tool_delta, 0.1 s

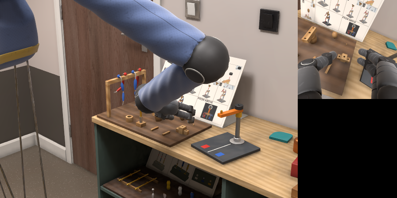R 114 733 1740, 50 60 63, 85 -19 -49, 63, tips 0 -44 176, 15 42 178, -15 42 178. Base. Camera 825, 0 35 94, 100 1 0

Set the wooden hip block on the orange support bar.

R488493514499503504501t500500500i500500500m500500500 B500500500
